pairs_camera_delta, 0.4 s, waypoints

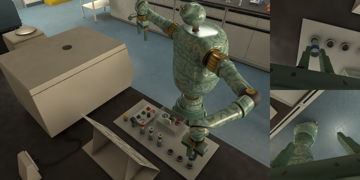R 54 -388 1443, 4 77 64, -36 -59 72, 110. L 276 321 984, 4 77 64, -72 -42 55, 23. Base. Camera 990, -3 -77 -64

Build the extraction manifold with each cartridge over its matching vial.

R: position x=+0 y=+0 z=+0 | L: position x=-25 y=-103 z=+15 rotation rx=+0.0 ry=+0.1 rz=-0.1 grip=-4
